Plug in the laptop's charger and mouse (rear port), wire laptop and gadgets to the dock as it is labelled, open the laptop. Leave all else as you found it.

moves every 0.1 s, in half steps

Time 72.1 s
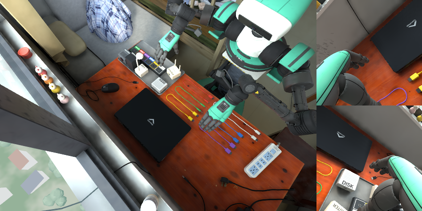C566 R507664389500600501424501435096t515488623i521606624m504606625r487607622l472604602e516656480 L554674311501600500576499565096t515512623i521394624m504394625r487393622l472396602e645660300

hold
Lm500502500
Li498500500m500519499r500511501l500502501
Li496500500m500544485r500542494l502524507
Li495500500m501555462r502563467l506554496
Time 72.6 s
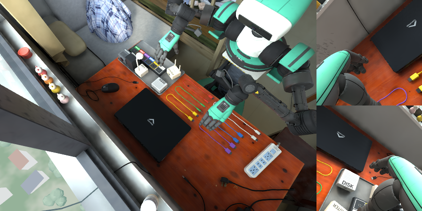C566 R507664389500600501424501435096t515488623i521606624m504606625r487607622l472604602e516656480 L554674311501600500576499564092t515512623i519394624m504416623r487410622l472402605e645660300

Lm502541456r503551448l507561468
Li498500500m502517469r502523457l504537454
Ll502511463
Lm500501494l500499484
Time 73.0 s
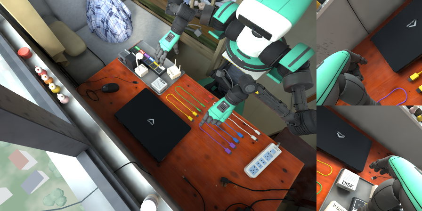C566 R507664389500600501424501435096t515488623i521606624m504606625r487607622l472604602e516656480 L554674311501600500576499564072t515512623i515395624m506456578r490460571l479461563e645660300

Lm500500496r500499495l501500495
Rm500498500 Lm500500497r500499496
Ri498500500m500481499r500489501l500498501
Ri496500500m500456485r500458494l502476507 Lr500500499
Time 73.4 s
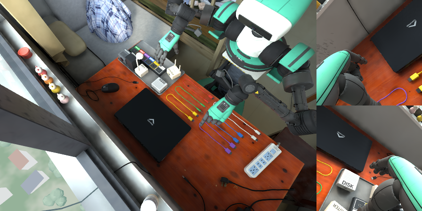C566 R507664389500600501424501435096t515488623i520606624m504594625r487599622l472602603e516656480 L554674311501600500576499564072t515512623i515394624m506456575r490460567l479461560e645660300

Ri495500500m502445462r502437467l506446496
Rm502459456r503450447l507439468
Ri498500500m502483469r502477457l505462455
Rl501489465
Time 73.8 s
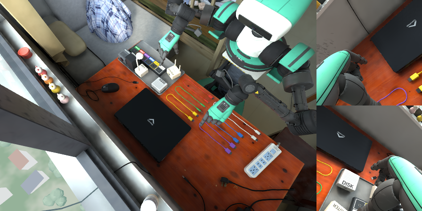C566 R507664389500600501424501435072t515488623i516605624m506544580r490540572l479538570e516656480 L554674311501600500576499564072t515512623i515394624m506456575r490460567l479461560e645660300

Rm500499494l500500486
Rm500500496r500500498l500501494
R509504492497496503500m500500497r500500498
R520512481494490506500r500500498
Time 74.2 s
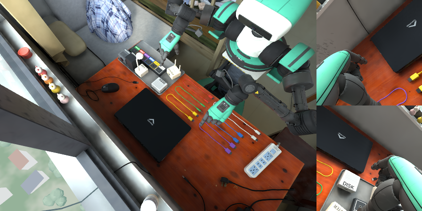C566 R508665388499600499426499433072t515488623i515605624m506544575r490539569l478539561e516656480 L554674311501600500576499564072t515512623i515394624m506456575r490460567l479461560e645660300

R533522468490484512500r500500498
R545530457485478514500
R550534453483474516500r500500498
R551534451482474517500r500501499
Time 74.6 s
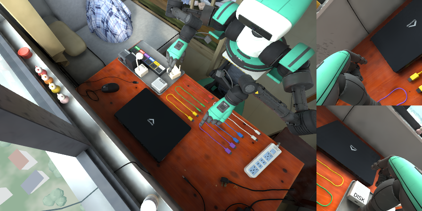C566 R517671379490599488438484423072t515488623i515606624m506544575r490539567l478539560e516659480 L554674311501600500576499564072t515512623i515394624m506456575r490460567l479461560e645660300

R549534450484474518500r500501499
R549534450484474518500
R537526463488480513500
R517512484
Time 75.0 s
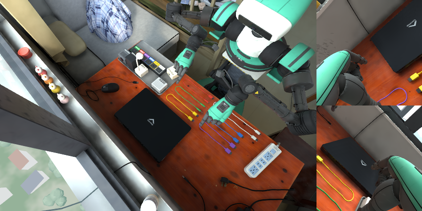C566 R526677370482595476454470416072t515488623i515606624m506544575r490540566l478539560e515664478 L554674311501600500576499564072t515512623i515394624m506456575r490460567l479461560e645660300

hold
R500500500498500499500
hold
hold
R502500501501500498500
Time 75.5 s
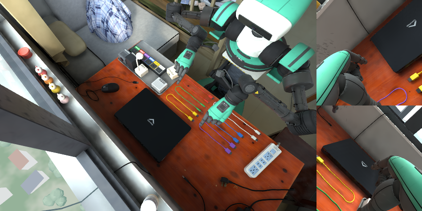C566 R526678369482595475454470417072t515488623i515606624m506544575r490540566l478539560e515664479 L554674311501600500576499564072t515512623i515394624m506456575r490460567l479461560e645660300

R511504497500498492500
R526514491497496482500e500500500
R544524486495496469500e500502500
R562530482495496456500e498506493
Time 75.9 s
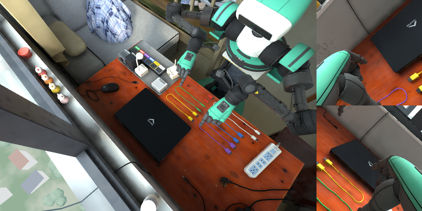C566 R532680368495596474452474416072t515488623i515606624m506544575r490540566l478539560e515664478 L554674311501600500576499564072t515512623i515394624m506456575r490460567l479461560e645660300

R582534479495494442500e497512489
R599532478495496429500e497516489
R613526481499498416500e496518486
R622516486503502403500e498520485
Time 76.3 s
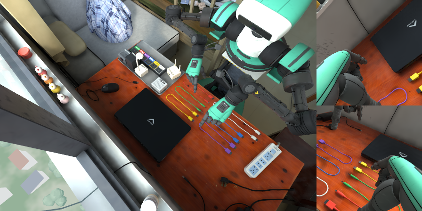C566 R550686364534590472447494415072t515488623i515606624m506544575r490540566l478539560e515667475 L554674311501600500576499565072t515512623i515394624m506456575r490460567l479461560e645660300

R628502487509508390500e498524485
R625482489515514377500e500526485
R612464489525518367500e501530484
R591448484535524360500e501532484
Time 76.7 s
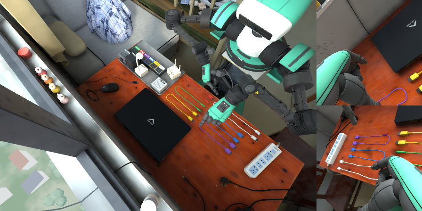C566 R581682362592529473461551424072t515488623i515606624m506544575r490540566l478539560e514672472 L554674311501600500576499564072t515512623i515394624m506456575r490460567l479461560e645660300

R564434476546528351500e502532482
R532430466554532347500e503530484
R497436457560532347500e504530487
R467450452563532350500
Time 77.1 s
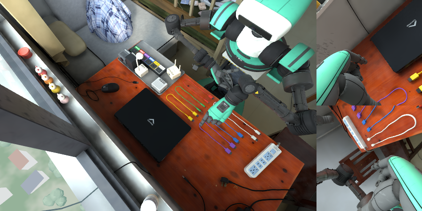C566 R588665354568450447528585456072t515488623i515606624m506544575r490540566l478539560e515678468 L554674311501600500576499564072t515512623i515394624m506456575r490460567l479461560e645660300

R444468451564532354500
R433486454562530360500
R426504460557528363500
R427520467554526368500e506522495
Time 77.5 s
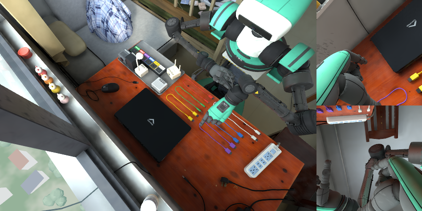C566 R575661344503447415585546474072t515488623i515606624m506544575r490540566l478539560e516683467 L554674311501600500576499564072t515512623i515394624m506456575r490460567l479461560e645660300

R432536475549526375500e506516495
R440544483543526381500e503512497
R449552490539526387500e505512497
R459558498537526394500e503512497
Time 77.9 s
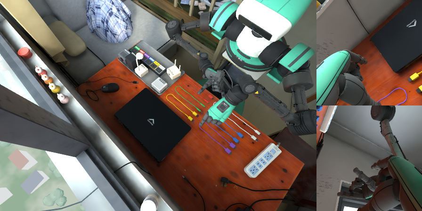C566 R558673338458508409585467458072t515488623i515606624m506544575r490540566l478539560e517685466 L554674311501600500576499564072t515512623i515394624m506456575r490460567l479461560e645660300

R468558503532526403500e503510497
R477560506529526415500e503510497
R484552510526526424500e503508497
R490546512522524436500e503506497
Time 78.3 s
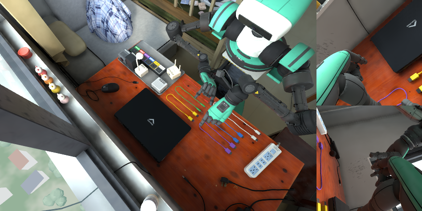C566 R552687340463555425542438434072t515488623i515606624m506544575r490540566l478539560e518687465 L554674311501600500576499564072t515512623i515394624m506456575r490460567l479461560e645660300

R494540513519520447500e501506498
R495532509513518458500e501504498
R498524508510514469500
R498514506508508481500
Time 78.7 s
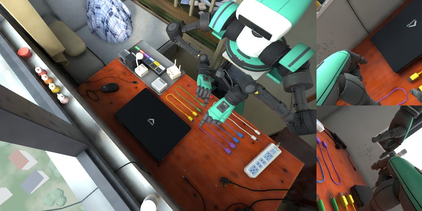C566 R552695342475573436512437424072t515488623i515606624m506544575r490540566l478539560e518688465 L554674311501600500576499564072t515512623i515394624m506456575r490460567l479461560e645660300

R501508504505504491500
hold
hold
hold
hold
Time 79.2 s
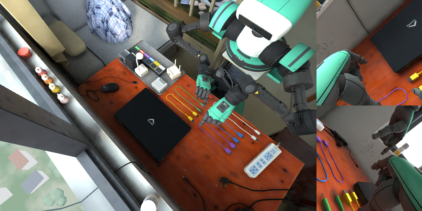C566 R552696343477575438508438422072t515488623i515606624m506544575r490540566l478539560e518689465 L554674311501600500576499564072t515512623i515394624m506456575r490460567l479461560e645660300

R509504490496494505500t500503501i500498501
R519510481493490508500t500508501i500492501
R515510486494492506500t500511501i500488501
R506504495t500512500i500489500
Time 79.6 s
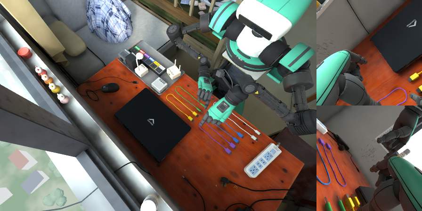C566 R554697340477572434514436425060t515496624i515597626m506544575r490540566l478539560e519691463 L554674311501600500576499564072t515512623i515394624m506456575r490460567l479461560e645660300

Rt500510497i500493498
Rt500510491i500492490
Rt500513483i500488483
R500496500i501489484 L502496501
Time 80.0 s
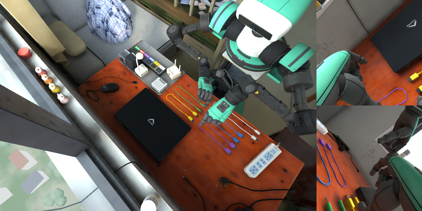C566 R554697340477572434515436425037t516511616i516582616m506544575r490540566l478539560e519691463 L554674311501600500576499564072t515512623i515394624m506456575r490460567l479461560e645660300

R502484501t501510490i501490491e511506504 L503482503e494504505
R502466501t501511497i501490498e529504507 L503464503499500502500e490498512
R503450503497500501500t500504499i500499499l501500499e538492512 L503448503e490484518
R503442503t501510498i502491497m500500498r500500498l501500498e537482509 L503442503e490474520
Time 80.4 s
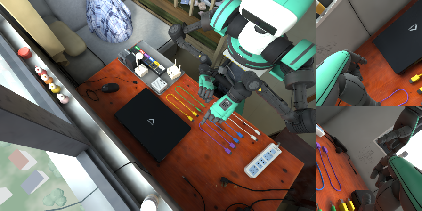C566 R554692340477571434515435425021t517522607i517571608m506544575r490540566l478539560e523691464 L554668312500600500576500564072t515512623i515394624m506456575r490460567l479461560e644659302

R501446503t500498500i500497500m500500499r500500499l501500500e532478506 L501446503e490474520
R498456499t501500500i500497501e527474506 L500456500e494472519
R498462499t500500501m500500501r500500501l500500501e527472506 L499462497e498472518
R500462500t500502500i500498500e527470506 L500464500e498472518
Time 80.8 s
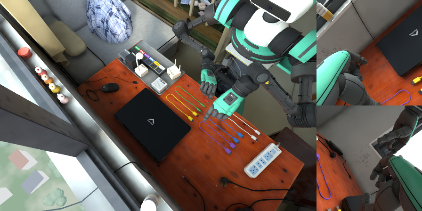C566 R554680340477571433515435426017t517524606i517568608m506544574r490540566l479539560e529685466 L555656312500600500577500564072t515512623i515394624m506456575r490460567l479461560e642653306

R502462501t501512496i502487495m500500498r500500498l500500498e527470506 L500464500e498472518
R500466500503500499500t500501500i500500501m500500501r501500500l500500499e528472505 L500468500e496476520
R498476499i499504501m500500501r500500501l500500501e532478506 L499476497501500498500e497482522
Ri499507502r500500501l500500501e530494505 L497492497e494498519
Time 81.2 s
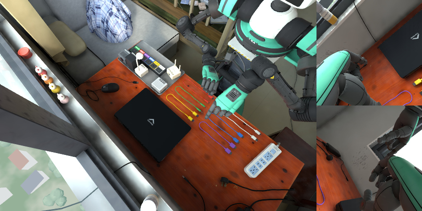C566 R555673340477572434515436425011t517528606i518565607m506544574r491540566l479539559e535679467 L554649312500600500577500564072t515512623i515394624m506456575r490460567l479461560e642648310

R498500499 Le495508511
hold
hold
L500496500
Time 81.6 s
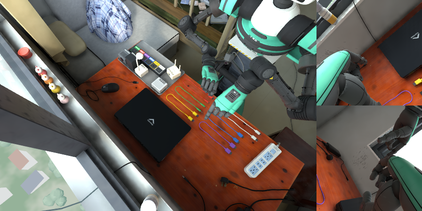C566 R554674340477572434515436425015t517526606i517568608m506544574r490540566l478539560e538680467 L554650311501600500576499564072t515512623i515394624m506456575r490460567l479461560e641649311

R502496501
B501505502
B505517506
L503500497 B510532511
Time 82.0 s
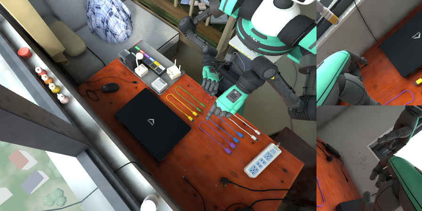C566 R555673339478571434515435425015t517526606i517568608m506544574r490540566l478539560e538680464 L555649311501600500576500565072t515512623i515394624m506456575r490460567l479461560e643649309

B514545516
B516553519
B517556520
B516554519
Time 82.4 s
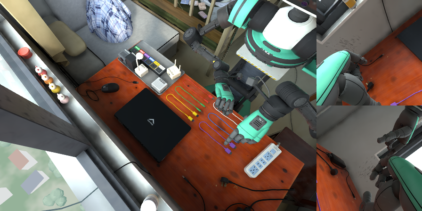C566 R570673312481572433519436426015t517526606i517568608m506544574r490540566l478539560e546680439 L572650284500600500573499569072t515512623i515394624m506456575r490460567l479461560e658649289

B514547517
B511535513
B507521508
hold
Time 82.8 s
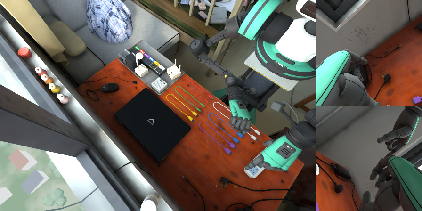C566 R582673294484572433522436426015t517526606i517568608m506544574r490540566l478539560e552680420 L585650265500600501570499572072t515512623i515394624m506456575r490460567l479461560e671649275

hold
hold
hold
hold
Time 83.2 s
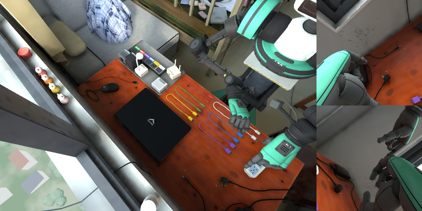C566 R581673295484572432522435427015t517526606i517568608m506544574r490540566l478539560e552680420 L584649267501600500570500572072t515512623i515394624m506456575r490460567l479461560e670649275

hold
hold
hold
hold
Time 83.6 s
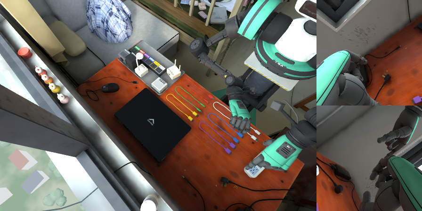C566 R581673295484572432522436427015t517526606i517568608m506544574r490540566l478539560e552680420 L584650266500600500570499572072t515512623i515394624m506456575r490460567l479461560e671649275

hold
R503510499 L499510496497508497500t500498500i500501500
R502520501 L498520493492514493500t500493502i500507502
R502524501 L496530492487522490500t500488501i500511501
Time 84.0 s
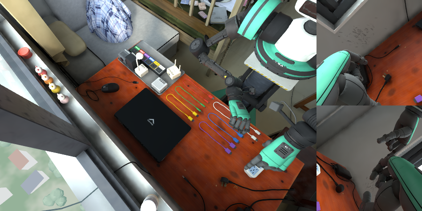C566 R582675295484572432522436427015t517526606i517568608m506544574r490540566l478539560e553681420 L584652266503600498573500568068t515510624i515397624m506456575r490460567l479461560e671649275

R500524500 L495534490483526488500t500485501i500515501
R502528501 L495540488483528486500i500512500
R502532501 L495540488483528486500t500490500i500512500
R502538501 L495540488483528486500t500499500i500501500
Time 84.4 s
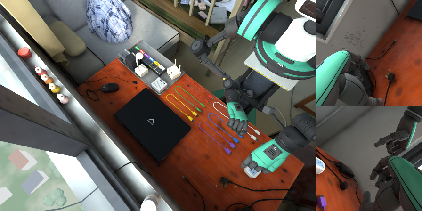C566 R582681295484572432522436427015t517526606i517568608m506544574r490540566l478539560e555683422 L583660263511598484585499552044t515494625i515414625m506456575r490460567l479461560e673651275

R502538501 L495540488481530486500t501484499i501515499m500500498r500500498l500499499
R502538501 L497540489481530486500t500499500i500502500m500500499r500500499
R502534501 L497540489483528488500t499497500i499503500
R502528501 L497540489483528488500t499501500i499497500m500500501l500500501
